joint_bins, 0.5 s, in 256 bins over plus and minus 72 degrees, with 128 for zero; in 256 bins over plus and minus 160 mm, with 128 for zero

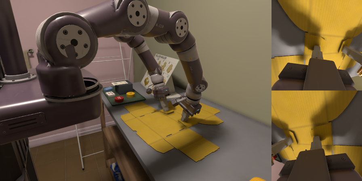R joints -5 69 18 59 41 31 -29, 570 -71 873, 11 34 -93, 0 -94 -34, 0. L joints -6 68 21 57 38 31 -27, 568 66 872, 10 -33 -94, -1 -94 33, 0. Torso joints 841. Base. Camera 10 -563 1272, 47 82 -33, 86 -51 -3

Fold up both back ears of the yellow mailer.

128 130 126 126 126 129 131 0 128 130 126 126 127 129 129 0 128 88 111 128
